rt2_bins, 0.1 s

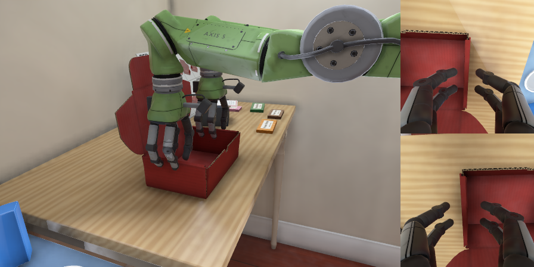R 657 -108 78, 0 0 -100, 2 100 0, 57, tips 19 -40 146, 18 33 147, -18 33 147, -18 -36 146. L 666 114 86, 0 0 -100, 0 100 0, 33, tips 18 23 146, 18 -26 146, -18 -27 146, -18 23 146. Base. Camera 378 621 357, 37 -86 -35, -92 -39 -3

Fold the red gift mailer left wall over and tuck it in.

0 124 115 136 128 128 110 98 128 128 128 128 128 128 128 128 128 128 128 128 128 133 129 128 128 128 197 128 128 128 128 130 128 128 129 128 128 128 128 128 128 128
